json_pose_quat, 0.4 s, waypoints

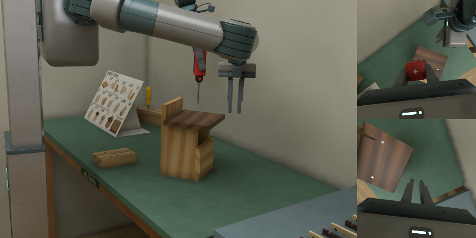R 584 -217 265, 0 0 -100, 89 -46 0, 20. L 522 -60 402, 26 -8 -96, -29 -96 0, 42. Base. Camera -179 -1509 599, 38 89 -25, 92 -38 3
{"right": {"position": [0.584, -0.217, 0.265], "rotation": [0.001, 0.853, 0.522, 0.000], "gripper": 0.020}, "left": {"position": [0.522, -0.060, 0.402], "rotation": [0.020, 0.980, -0.146, 0.137], "gripper": 0.042}, "base": [0.000, 0.000, 0.000]}

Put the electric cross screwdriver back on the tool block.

{"right": {"position": [0.586, -0.217, 0.263], "rotation": [0.001, 0.853, 0.522, -0.001]}, "left": {"position": [0.524, -0.060, 0.402], "gripper": 0.032}}
